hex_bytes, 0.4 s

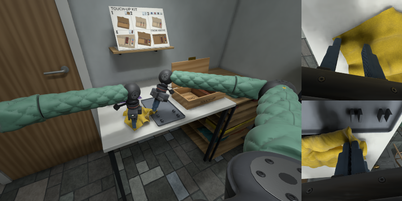R 21 454 609, -33 90 -27, 64 0 -77, 2. L -93 492 522, 0 100 0, -4 0 100, 37. Base. Head -35 32. Camera 521, 0 54 84, 100 0 0

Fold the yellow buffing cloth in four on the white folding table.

800800800800800800FFF8067FB8A6800800800AA8800800800800800
